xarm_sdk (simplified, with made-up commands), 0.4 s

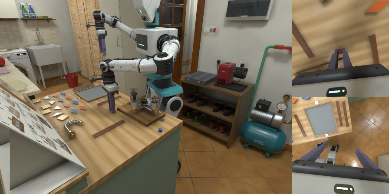R 384 -216 260, 0 0 -100, 0 -100 0, 128. L 447 278 16, 0 0 -100, 17 -99 0, 17. Base. Camera 584 1122 481, -35 -84 -42, -92 39 -2
right.set_servo_cartesian([383.8, -216.5, 259.6, -180.0, 0.0, 0.0])
right.set_gripper_position(850)
left.set_servo_cartesian([446.7, 278.5, 16.0, -179.8, 0.0, 9.6])
left.set_gripper_position(112)
base.move(0.0, 0.0, 0.0)

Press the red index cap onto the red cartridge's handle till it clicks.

left.set_servo_cartesian([446.8, 278.5, 68.6, -179.8, 0.0, 9.6])
left.set_gripper_position(46)
